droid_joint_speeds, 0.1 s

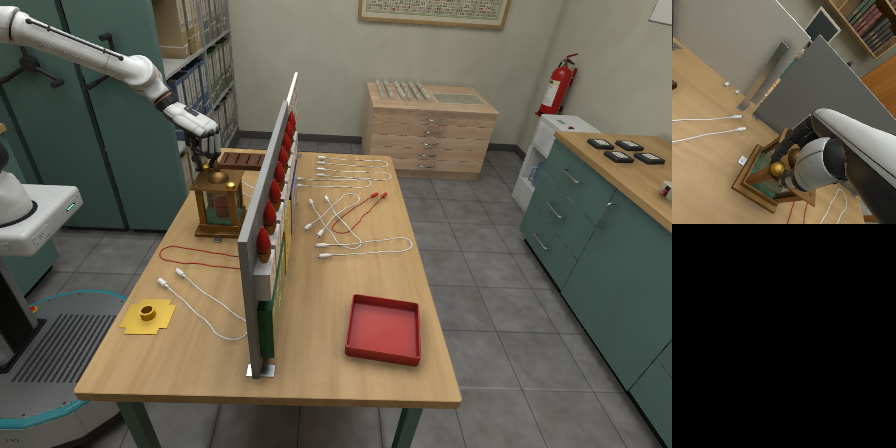R joints -15 5 109 -36 37 23, 644 115 194, 1 -9 -100, 100 -2 1, 0, tips 5 51 178, 37 80 179, 9 63 100, -14 58 89, -31 57 79. Torso joints 471. Base. Camera 993 -990 753, 5 82 -57, 100 -2 6

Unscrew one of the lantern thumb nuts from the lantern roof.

[0.00, 0.00, 0.00, 0.00, 0.00, 0.00, 0.99, -0.004, -0.015, 0.004, 0.003, 0.014, 0.001, 0.000, 0.000, 0.000, 0.000, 0.000, 0.000, 0.000, 0.000, 0.000, 0.000, 0.000, 0.000, 0.00]
